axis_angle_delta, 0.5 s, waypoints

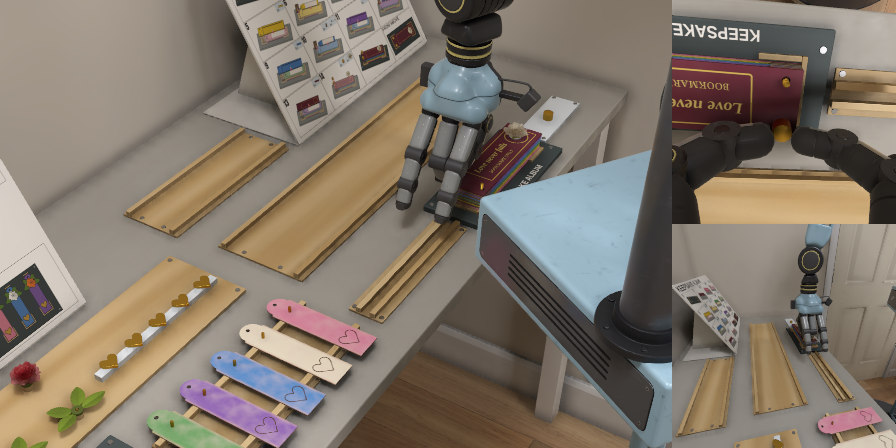R 472 73 53, -2 3 -100, -56 83 4, 12, tips 0 -20 158, 30 107 170, 0 16 161, -30 102 173. Camera -551 719 853, 73 -33 -60, -41 -91 -1

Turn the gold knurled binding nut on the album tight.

position: -0.1 -0.1 -0.3; rotation: 0.00 0.00 1.00 52.0; gripper: 1.5; thumb: 0.0 0.0 -0.1; index: 0.0 1.7 -1.2; middle: 0.0 0.2 -0.1; ring: 0.0 2.0 -1.4
